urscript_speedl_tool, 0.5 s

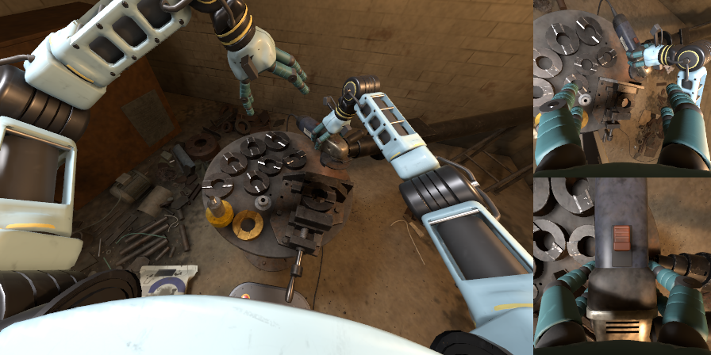R 215 456 501, -13 97 21, 90 3 43, 56, tips 19 -36 131, 19 36 131, -19 41 131, -19 -42 131. L 18 214 385, 44 86 26, 89 -44 -8, 112, tips 19 66 131, 19 -66 131, -19 -66 131, -19 66 131. Base. Head 9 54. Camera 1337, 0 81 58, 100 0 0

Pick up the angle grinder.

speedl(in_tool([-0.056, -0.080, -0.133, 0.08, 0.18, -0.23]), a=5) # right
rq_move(160) # right
set_thumb([0.000, 0.000, 0.000]) # right
set_index([0.000, 0.000, 0.000]) # right
set_middle([0.000, 0.000, 0.000]) # right
set_ring([0.000, 0.000, 0.000]) # right
speedl(in_tool([0.001, 0.000, 0.000, 0.00, 0.00, 0.00]), a=5) # left
rq_move(0) # left
set_thumb([0.000, 0.000, 0.000]) # left
set_index([0.000, 0.000, 0.000]) # left
set_middle([0.000, 0.000, 0.000]) # left
set_ring([0.000, 0.000, 0.000]) # left
set_base([0.000, 0.000, 0.000])
set_head([0.00, 0.00])
